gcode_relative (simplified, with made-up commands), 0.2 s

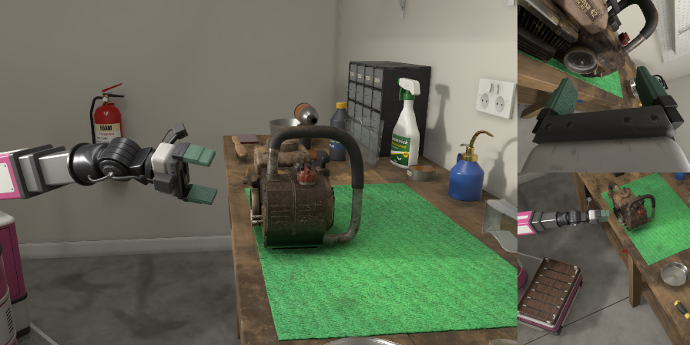R 719 234 128, 88 45 -15, 32 -34 88, 94. Camera 1349 -369 387, -61 74 -28, 77 64 0

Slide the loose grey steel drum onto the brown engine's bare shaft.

M2
